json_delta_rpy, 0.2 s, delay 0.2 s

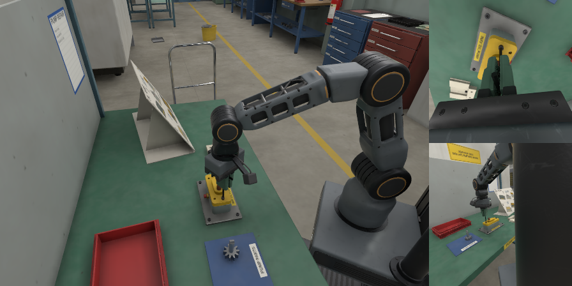R 445 229 128, 1 0 -100, 34 94 0, 4. Base. Camera 241 696 633, 36 -72 -59, -90 -44 -1

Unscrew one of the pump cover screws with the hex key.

{"arm": {"position": {"x": 0.4, "y": 0.5, "z": 0.0}, "rotation": {"roll": 0.1, "pitch": 0.0, "yaw": -25.5}, "grip": 0.00}}
